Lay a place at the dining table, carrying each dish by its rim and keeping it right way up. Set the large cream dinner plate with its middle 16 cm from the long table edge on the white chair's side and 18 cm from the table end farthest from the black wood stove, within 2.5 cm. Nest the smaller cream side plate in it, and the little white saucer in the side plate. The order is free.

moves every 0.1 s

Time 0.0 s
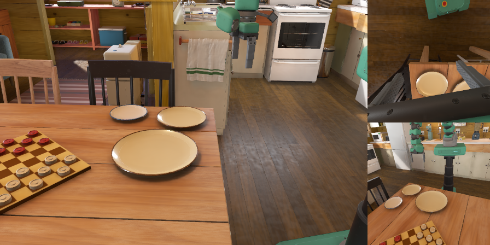C527 R546566492500600500521500402110e581452485

R500499500500500500460
R500499498501499501460
R498501496501497502460
R495503491502493505460
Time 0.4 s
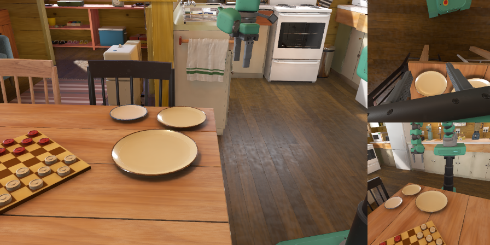C527 R546566491498600501524502403058e581452484

R490507486504489508460
R486510479507485512471
R482513476508482515500
R481515472509479517500
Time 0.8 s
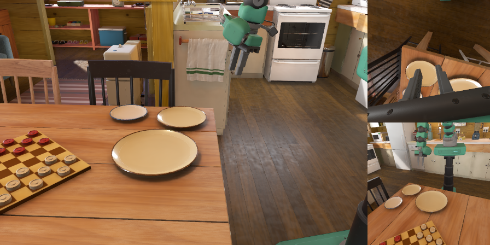C527 R539572482479597509544518412029e580454473

R480516470509478517500
R481517469509477517500
R480516470509477518500
R482517470509477518500
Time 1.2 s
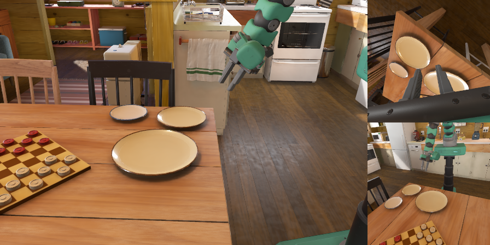C527 R530580469452587511563543435029e576464452

R482518469509477518500
R482519470509477518500
R483521471509477518500
R482520472509477518500
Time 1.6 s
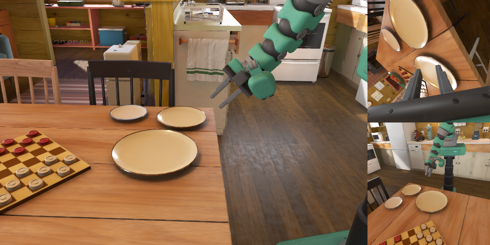C527 R522588457430571503566566464029e577486428

R484522471509477518500e508563476
R485522472508477518500e500555497
R486524475508478517500e493549512
R488522480508480515500e488541524
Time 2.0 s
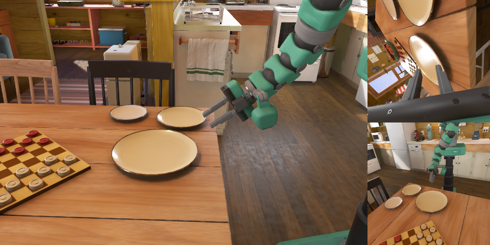C527 R515598446417554486555584494029e577509424

R491521484507483513500e488535529
R494519490505486511500e491528530
R496514493504489509500e492522530
R498510496502492506500e493516527
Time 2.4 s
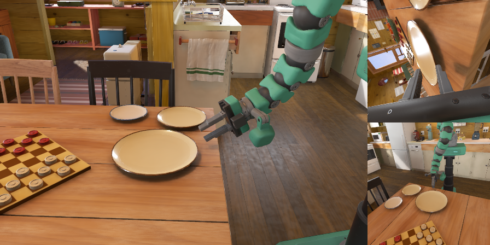C527 R512606441413543474541590510029e573522435

R499506499501495504500e494509521
R500503500501497502500e496506514
hold
R501499499
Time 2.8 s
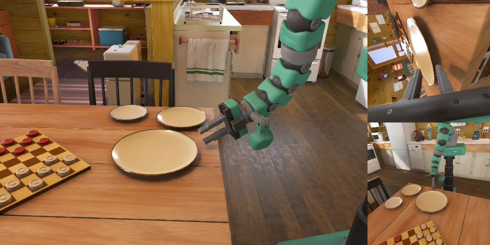C527 R512608441413541472539591513029e572524440

hold
hold
hold
hold
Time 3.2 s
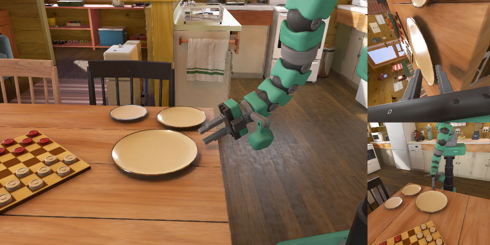C527 R512608441413541472539591513029e572524440

R501498501
hold
hold
R500499500
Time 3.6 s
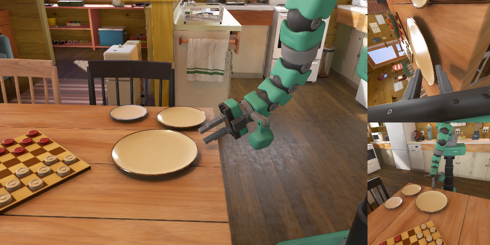C527 R512608441413541472539591513029e572524440

R497500500
R494502499
R490505498
R486507497
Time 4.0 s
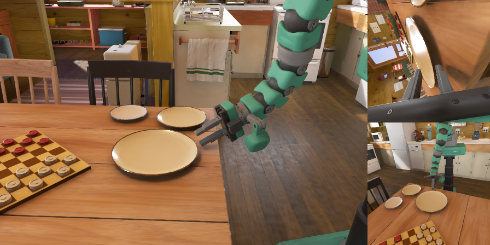C527 R509610441413541472539591513029e571525442

R484506497
R483502496
R485499495
R489498498500500500500
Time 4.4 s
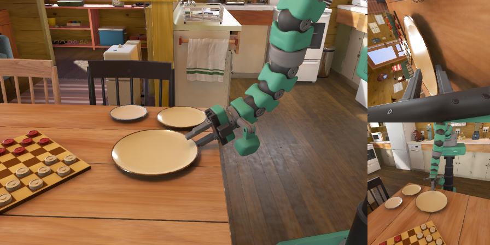C527 R502611439413541472539591513029e568526446

R492497498
R495498498
hold
hold
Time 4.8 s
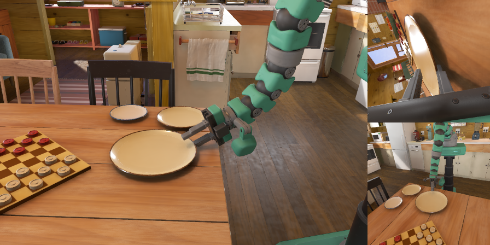C527 R500611438413541472539591513029e568526447

R500499500500500500471
hold
hold
hold
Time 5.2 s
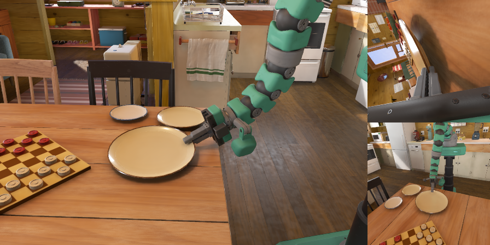C527 R500611438413541472539591513003e567526447

hold
hold
R501496500
R501494501
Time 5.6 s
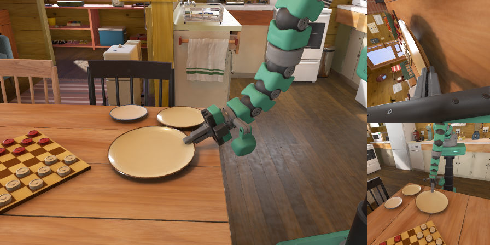C527 R500611438414542472540591513002e567525447

R500491500
R500485500
R500481499
R500481500
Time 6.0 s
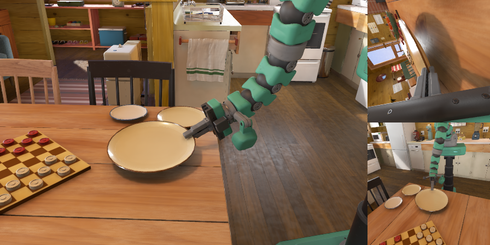C527 R500606438414542472540591513002e568521444

R500486500
R501491501
R501495501
hold
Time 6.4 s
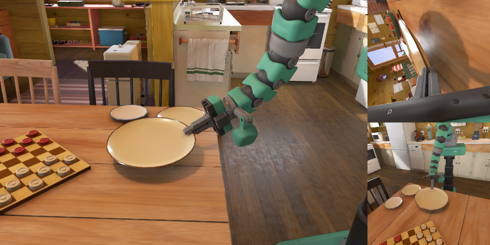C527 R500604438414542472540591513002e569519442

R501497500499500503500
hold
R501497500
R500495497499500503500
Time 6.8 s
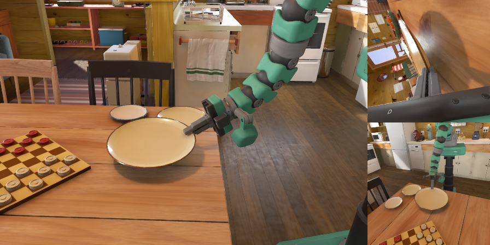C527 R500604438414542472540591513002e569519442

R500494492
R501492483
R501490474499498502500
R500489464499497502500
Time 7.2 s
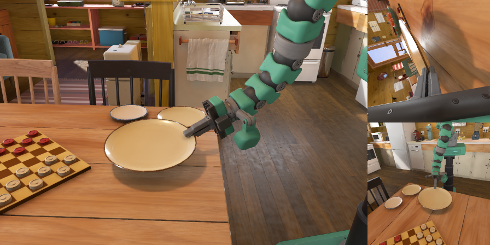C527 R500602432414541471539591513002e570518435

R500489456498495502500e500492471
R500491448498494502500
R499494447498493502500
R499495444497491502500
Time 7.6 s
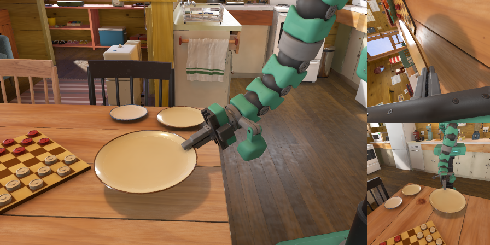C527 R499599408417542463539591515002e570515421

R500496445497491502500
R500498448497492501500
R499499450498494502500
R500502456498495502500
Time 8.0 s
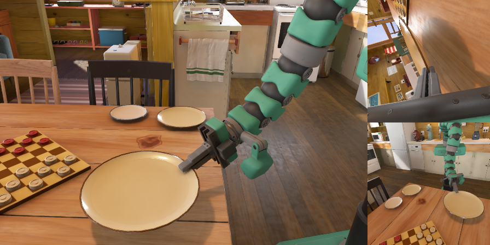C527 R498600386421542454538591518002e571516413

R501506461498496502500
R501509470
R502512477
R502512484
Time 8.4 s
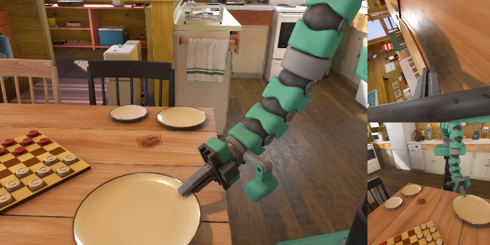C527 R498606373423542452538591518002e570521408

R501510489
R502508495
R502504499
R501499500
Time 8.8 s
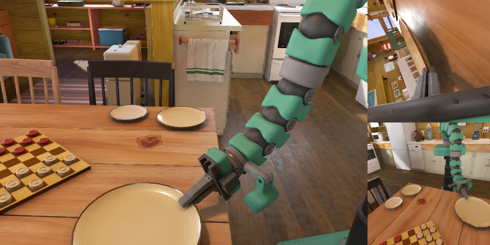C527 R498610371423542452538591518002e569526408

hold
hold
R501497501
hold
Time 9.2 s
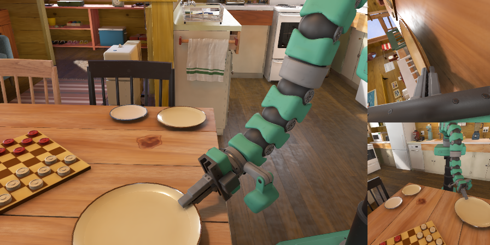C527 R498610371423542452538591518002e569526408

hold
R501496500498500502500
hold
hold
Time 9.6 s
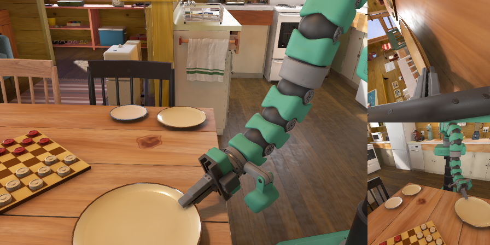C527 R498610371423541451538591518002e569526409

hold
R500498500
R500501500500500500526
hold
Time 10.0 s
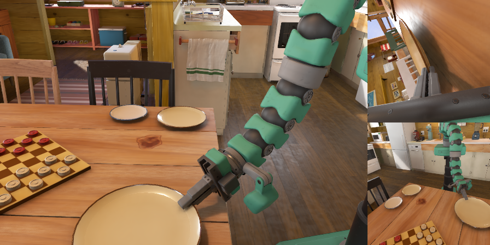C527 R498611371424543452539590519005e569526409

R501498500
hold
hold
R501499500
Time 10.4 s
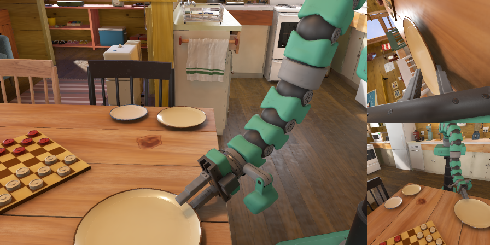C527 R498611371423542452538591518028e568527409

R501500500
R501501500
R501502500
R501502501
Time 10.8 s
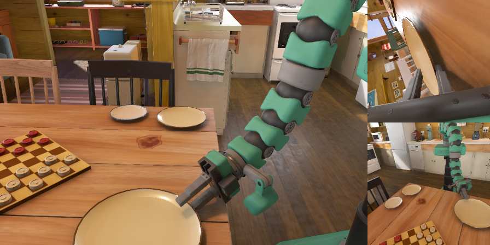C527 R498611371423541451537591518028e568528409

R501498500
hold
hold
hold
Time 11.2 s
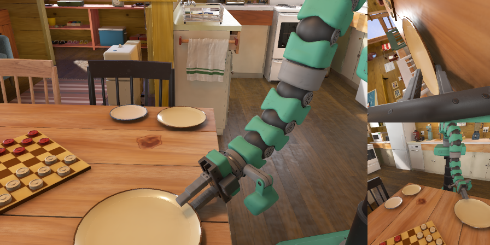C527 R498611371423541451538591518028e568527409

R500499500
hold
R501498501
R505497503
R510495506
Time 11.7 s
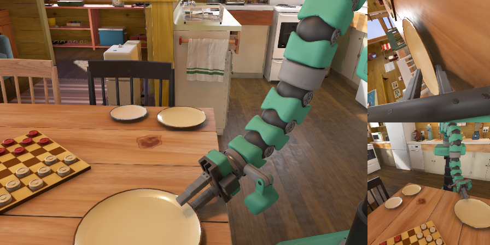C527 R499611371423541451538591518028e569527409

R518491511
R524486518
R525481526e516481487
R523478533500501500500e512482492
